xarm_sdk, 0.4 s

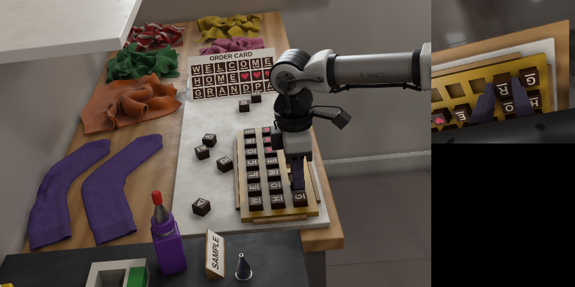R 586 322 52, 0 0 -100, -21 98 0, 25. Camera 485 1137 671, 25 -81 -54, -97 -22 -12
arm.set_servo_cartesian([586.3, 321.8, 52.5, 180.0, 0.0, -167.7])
arm.set_gripper_position(196)

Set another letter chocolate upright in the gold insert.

arm.set_servo_cartesian([587.1, 322.4, 38.9, 180.0, 0.0, -167.8])
arm.set_gripper_position(180)
